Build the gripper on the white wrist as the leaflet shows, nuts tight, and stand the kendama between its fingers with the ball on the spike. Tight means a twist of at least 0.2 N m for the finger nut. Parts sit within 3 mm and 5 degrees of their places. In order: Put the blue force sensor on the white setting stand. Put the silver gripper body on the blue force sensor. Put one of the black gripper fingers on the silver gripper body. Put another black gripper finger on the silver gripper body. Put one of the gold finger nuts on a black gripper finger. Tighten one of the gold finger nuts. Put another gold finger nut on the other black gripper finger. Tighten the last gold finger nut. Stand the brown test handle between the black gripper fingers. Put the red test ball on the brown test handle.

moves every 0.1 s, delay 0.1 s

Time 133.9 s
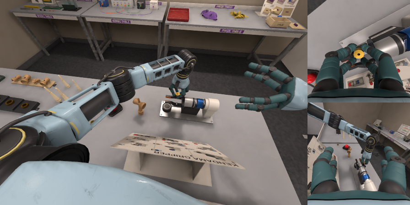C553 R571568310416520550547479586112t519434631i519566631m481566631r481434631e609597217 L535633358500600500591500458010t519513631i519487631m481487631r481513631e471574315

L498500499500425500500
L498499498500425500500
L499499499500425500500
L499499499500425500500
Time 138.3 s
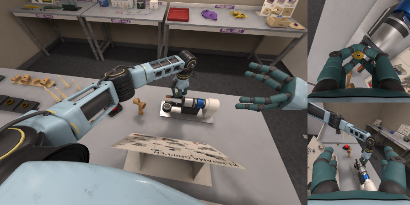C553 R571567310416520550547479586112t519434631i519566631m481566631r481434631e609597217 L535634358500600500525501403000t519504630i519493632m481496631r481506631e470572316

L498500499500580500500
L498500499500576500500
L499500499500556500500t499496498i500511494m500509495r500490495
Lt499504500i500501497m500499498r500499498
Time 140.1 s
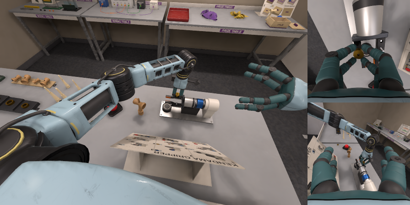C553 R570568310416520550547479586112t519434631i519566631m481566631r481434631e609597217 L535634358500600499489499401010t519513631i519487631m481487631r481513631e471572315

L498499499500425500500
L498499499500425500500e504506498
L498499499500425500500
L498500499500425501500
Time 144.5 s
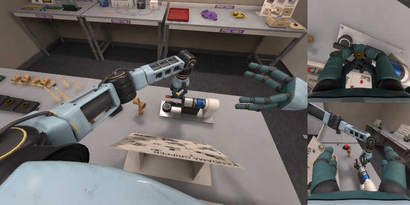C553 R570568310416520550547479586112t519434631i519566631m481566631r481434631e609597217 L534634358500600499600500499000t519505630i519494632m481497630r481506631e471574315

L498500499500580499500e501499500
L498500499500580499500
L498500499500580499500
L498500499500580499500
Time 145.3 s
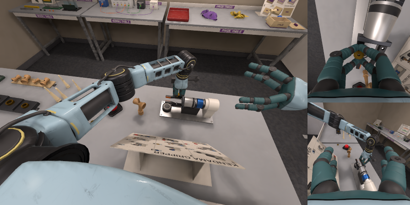C553 R570568310416520550547479586112t519434631i519566631m481566631r481434631e609597217 L534634358500600500479500402000t519505630i519494632m481496630r481507632e471572316

L498499499500555499500t499496498i500511494m500508496r500489494
L498499499500532500500t499503500i500501498m500499499r500499498
Lt499507500i500494499m500492500r500505499
Lt500507501i500493500m500492501r500506500
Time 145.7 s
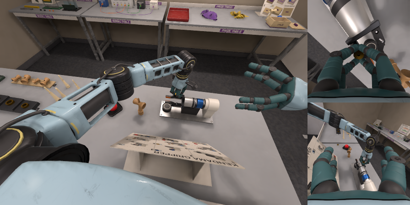C553 R570568310416520550547479586112t519434631i519566631m481566631r481434631e609597217 L534634358500600500429500430000t519507630i519493631m481495630r481508631e470571316

Li500493500m500493501r500505500
Lr500503500
Li500499500
hold
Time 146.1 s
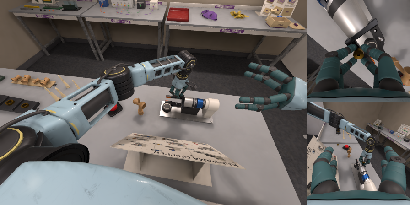C553 R570568310416520550547479586112t519434631i519566631m481566631r481434631e609597217 L534634358500600500427500431010t519513631i519486631m481487631r481513631e471571316

hold
L499498499500477500500
L499497499500453499500
L499497499500434499500
L498498499500427500500e502506497
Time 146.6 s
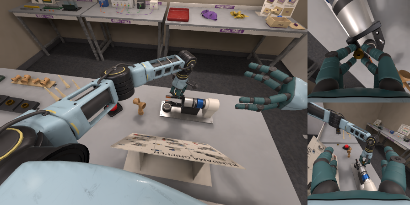C553 R570568310416520550547479586112t519434631i519566631m481566631r481434631e609597217 L535634358500600500450500414010t519513631i519487631m481487631r481513631e470571316

L498498499500426500500
L499499498500425500500
L499499498500425500500
L499500499500425500500
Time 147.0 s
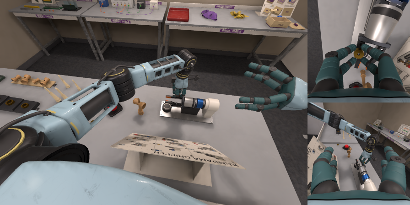C553 R570568310416520550547479586112t519434631i519566631m481566631r481434631e609597217 L535633358500600500529500404010t519513631i519487631m481487631r481513631e471573315

L499499499500425500500
L498499499500425500500
L498499499500424500500
L498500499500424500500
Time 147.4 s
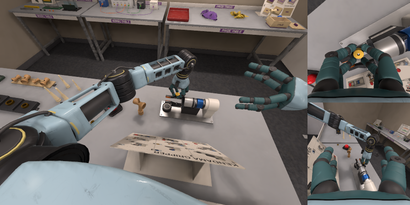C553 R570568310416520550547479586112t519434631i519566631m481566631r481434631e609597217 L535633358500600499590499457010t519513631i519487631m481487631r481513631e471574315

L498500499500425501500
L499500499500425501500
L499499499500425500500e505506496
L499499499500425500500
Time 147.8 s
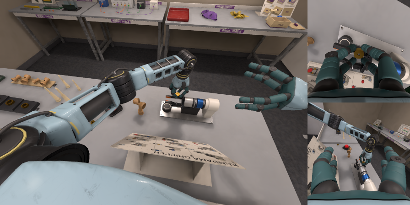C553 R571568310416520550547479586112t519434631i519566631m481566631r481434631e609597217 L535634358500600499593500538010t519513631i519487631m481487631r481513631e471575314

L498499498500425500500
L498500499500425500500
L498499499500424501500
L498500499500424501500
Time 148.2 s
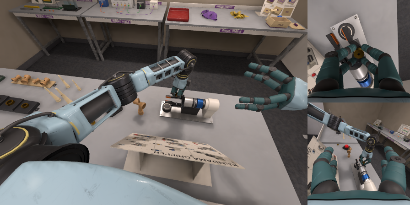C553 R570568310416520550547479586112t519434631i519566631m481566631r481434631e609597217 L535634358500600500535500594010t519513631i519487631m481487631r481513631e472577313

L499499499499424500500
L499500499500425500500
L499499499500425500500
L498500499500425500500t500494500i500505500m500505500r500495500e505506495
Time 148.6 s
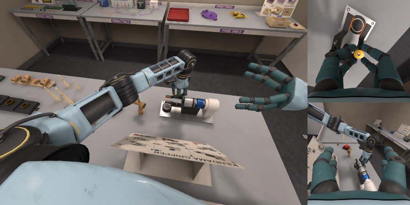C553 R570568310416520550547479586112t519434631i519566631m481566631r481434631e609597217 L535634358500600500453500589010t519513631i519487631m481487631r481513631e473578312

L498501498500425500500
L498503498500429500500t500494500i500505500m500505500r500495500
L498502499500450500500t500495500i500505500m500505500r500495500
L498501499500474500500i500505500m500505500r500501500
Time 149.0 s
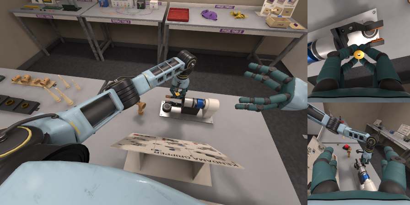C553 R570568310416520550547479586112t519434631i519566631m481566631r481434631e609597217 L535634358500600500404500527000t519507632i519492631m481491631r481508631e474581311

L498500499500494500500t500495498i500506498m500506498r500494498
L498500499500508500500t500491496i500512495m500512495r500488495
L498499499500530500500i500512494
L499499499500552500500
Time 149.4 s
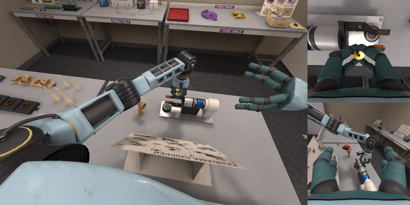C553 R570568310416520550547479586112t519434631i519566631m481566631r481434631e609597217 L534635358500600500402500519000t519505631i519493632m481494631r481506631e474581311

L499499498500569499500m500510495r500489495
L499499499500577499500t499491496i500513494m500511494r500488494
L498499499500579499500t499490495i500514493m500513493r500486493
L498499499500580500500i500515492r500485493
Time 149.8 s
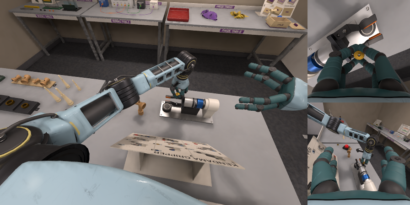C553 R570568310416520550547479586112t519434631i519566631m481566631r481434631e609597217 L535635358500600499439501579000t519504631i519493631m481495631r481506631e473579312

L498499499500580500500t500490495m500514493e501496501
L498499499500580500500
L498499499500580499500
L498499499500580499500
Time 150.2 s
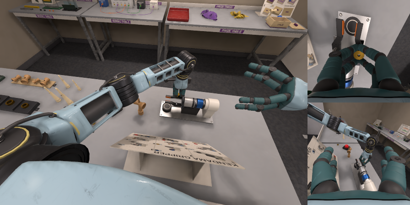C553 R570568310416520550547479586112t519434631i519566631m481566631r481434631e609597217 L535635358500600499523501597000t519504631i519493631m481495631r481506631e472577313

L499499499500581499500
L499499499501581499500
L499499499501580499500
L498499498500580499500i500516492
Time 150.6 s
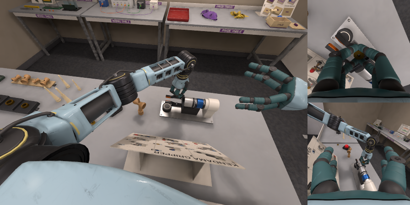C553 R571568310416520550547479586112t519434631i519566631m481566631r481434631e609597217 L535635358500600499590500544000t519504631i519493631m481495631r481506631e472575314

L498499498500580499500
L499499498500580499500
L499499499500580499500
L499499499500580499500
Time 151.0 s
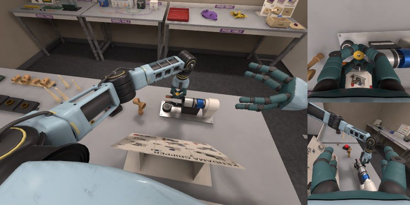C553 R571568310416520550547479586112t519434631i519566631m481566631r481434631e609597217 L535635358500600499591500458000t519504631i519493631m481495631r481506631e471574315

L498499499500580500500
L498499499500580499500e502499500
L498499499500580499500
L498499499500580499500
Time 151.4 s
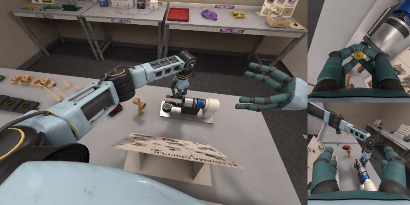C553 R570568310416520550547479586112t519434631i519566631m481566631r481434631e609597217 L535635358500600499525499403000t519504631i519493631m481495631r481506631e471573315

L498500499500580499500
L498500499500576500500t499493496i500513493m500511494r500488493
L498500499500556500500t499497497i500509495m500506496r500492495
L499499499500532500500t499504499i500501498m500497499r500500498
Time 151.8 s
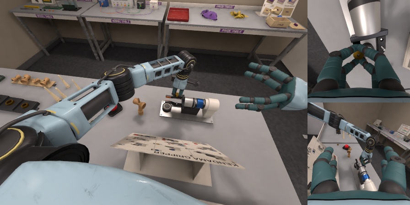C553 R571567310416520550547479586112t519434631i519566631m481566631r481434631e609597217 L535635358500600499443499418000t519503630i519493631m481496630r481506631e471572316

Lt500510501i500492501m500492501r500506500
Lt500510502i500492501m500490502r500508501
L498499498t500509502i500493501m500491502r500507501
Lt500504501i500497501m500495501r500504501
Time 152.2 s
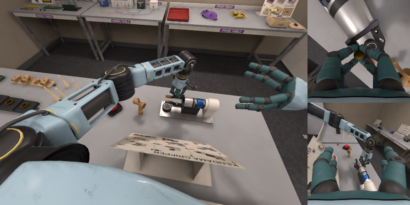C553 R570567310416520550547479586112t519434631i519566631m481566631r481434631e609597217 L535635358500600499429499430007t519511631i519489631m481489631r481511631e471571316

Lt500501500i500499500m500498500r500501500
Lt500499500
Lm500501500
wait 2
L498495499501479500500t500510500i500488500m500490500r500511500
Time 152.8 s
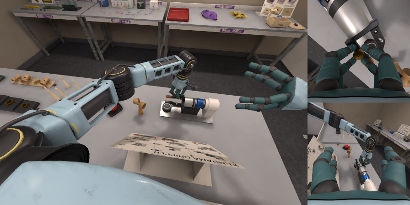C553 R571567310416520550547479586112t519434631i519566631m481566631r481434631e609597217 L535635358500600499429499430010t519513631i519487631m481487631r481513631e471572316

L498492500501458500500i500485500
L499492500501440500500i500485500m500491500
L499495499500433500500i500490500r500504500
L496498498500431502500i500499500
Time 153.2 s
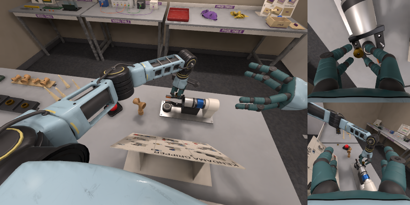C553 R571567310416520550547479586112t519434631i519566631m481566631r481434631e609597217 L535633358500600500465500406033t519523631i519474631m481478631r481523631e470571316

L492499496500430503500t500501500i500503500
L491500493499430505500i500504500e503505497
L491500491498434505500e503506497
L493502491498452505500e504506495
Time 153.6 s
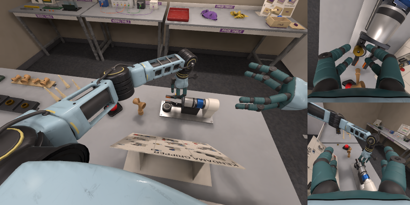C553 R570567310416520550547479586112t519434631i519566631m481566631r481434631e609597217 L533633357497600498541500409032t519524631i519475631m481476631r481524631e470573315

L494504493498472504500
L495504495
Lt500495500i500504500m500505500r500495500
hold
